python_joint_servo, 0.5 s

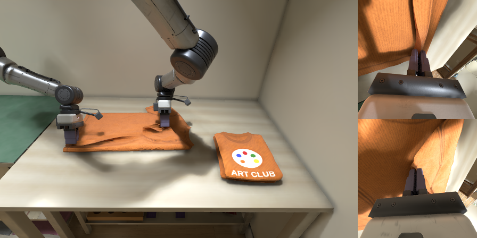R joints 31 31 -82 75 54 -85 -71, 312 -247 814, -42 -27 -87, -73 -46 50, 3. L joints -5 20 -70 94 33 -69 3, 42 5 811, -42 -26 -87, -74 -45 50, 4. Torso joints 667. Base. Camera -249 -606 1308, 73 38 -57, 48 -88 3
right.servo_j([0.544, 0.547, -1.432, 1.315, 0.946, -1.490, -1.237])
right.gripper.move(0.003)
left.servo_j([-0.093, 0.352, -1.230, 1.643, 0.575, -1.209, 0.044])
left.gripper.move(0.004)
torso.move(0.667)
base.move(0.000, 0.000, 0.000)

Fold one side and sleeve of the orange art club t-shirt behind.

right.servo_j([0.544, 0.541, -1.432, 1.303, 0.950, -1.491, -1.243])
right.gripper.move(0.018)
left.servo_j([-0.092, 0.352, -1.229, 1.642, 0.578, -1.210, 0.043])
left.gripper.move(0.014)
